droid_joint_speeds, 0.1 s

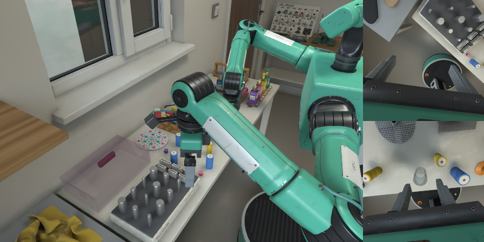R joints 105 15 -106 115 -82 75 -77, 434 21 101, 1 -2 -100, -10 -99 2, 51. L joints 166 85 -137 105 -78 115 -140, 420 556 314, 1 2 -100, 35 -94 -1, 110. Torso joints 536. Base. Camera 255 1016 783, 31 -77 -56, -93 -38 0

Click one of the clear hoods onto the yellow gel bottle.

[-0.02, -0.05, -0.01, -0.02, -0.02, -0.01, 0.03, 0.53, 0.00, 0.00, 0.00, 0.00, 0.00, 0.00, 0.01, 0.00, 0.000, 0.000, 0.000, 0.00]
